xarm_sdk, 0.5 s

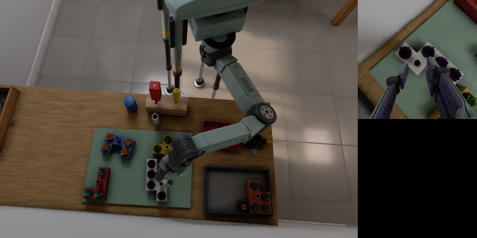R 695 -367 120, 19 -38 -91, -89 -46 0, 34. Base. Camera 805 -344 1085, -33 10 -94, 28 96 1
arm.set_servo_cartesian([694.7, -366.9, 120.0, 179.9, -25.1, -62.5])
arm.set_gripper_position(239)
base.move(0.0, 0.0, 0.0)

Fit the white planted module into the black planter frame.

arm.set_servo_cartesian([702.2, -380.8, 84.1, 179.9, -25.1, -63.0])
base.move(-0.2, 0.0, 0.0)
